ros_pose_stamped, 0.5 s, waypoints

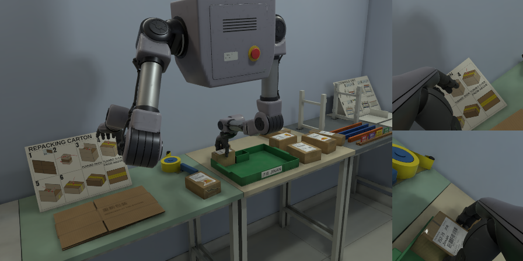R 433 -266 897, 0 0 -100, 100 1 0, 51, tips 16 13 125, 23 79 126, 5 79 125, -14 79 121, -34 78 109. L 329 320 1121, 31 0 -95, -95 0 -31, 96, tips 15 12 123, 26 -105 124, 5 -106 125, -16 -106 122, -40 -102 103. Base. Camera -865 592 1548, 83 -45 -32, -49 -87 -6
right_pose: {position: {x: 0.4326, y: -0.2657, z: 0.8969}, orientation: {x: -0.704, y: -0.710, z: -0.001, w: 0.001}}
right_gripper: {position: 0.0505}
right_thumb: {thumb_x: 0.0157, thumb_y: 0.0132, thumb_z: 0.1246}
right_index: {index_x: 0.0234, index_y: 0.0787, index_z: 0.1255}
right_middle: {middle_x: 0.0050, middle_y: 0.0787, middle_z: 0.1252}
right_ring: {ring_x: -0.0136, ring_y: 0.0786, ring_z: 0.1214}
right_little: {little_x: -0.0345, little_y: 0.0775, little_z: 0.1092}
left_pose: {position: {x: 0.3289, y: 0.3202, z: 1.1213}, orientation: {x: -0.698, y: 0.698, z: -0.110, w: 0.111}}
left_gripper: {position: 0.0960}
left_thumb: {thumb_x: 0.0150, thumb_y: 0.0120, thumb_z: 0.1231}
left_index: {index_x: 0.0259, index_y: -0.1055, index_z: 0.1244}
left_middle: {middle_x: 0.0050, middle_y: -0.1062, middle_z: 0.1253}
left_ring: {ring_x: -0.0161, ring_y: -0.1063, ring_z: 0.1217}
left_little: {little_x: -0.0397, little_y: -0.1020, little_z: 0.1032}
base: {forward: 0.0000, left: 0.0000, turn_left: 0.000}

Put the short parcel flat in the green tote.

right_pose: {position: {x: 0.4326, y: -0.2654, z: 0.8969}, orientation: {x: -0.705, y: -0.709, z: -0.002, w: -0.001}}
right_gripper: {position: 0.0549}
right_thumb: {thumb_x: 0.0157, thumb_y: 0.0108, thumb_z: 0.1246}
right_index: {index_x: 0.0235, index_y: 0.0811, index_z: 0.1256}
right_middle: {middle_x: 0.0050, middle_y: 0.0809, middle_z: 0.1253}
right_ring: {ring_x: -0.0137, ring_y: 0.0815, ring_z: 0.1216}
right_little: {little_x: -0.0346, little_y: 0.0800, little_z: 0.1084}
left_pose: {position: {x: 0.3290, y: 0.3203, z: 1.1214}, orientation: {x: -0.699, y: 0.698, z: -0.109, w: 0.112}}
base: {forward: 0.0003, left: -0.0004, turn_left: 0.000}
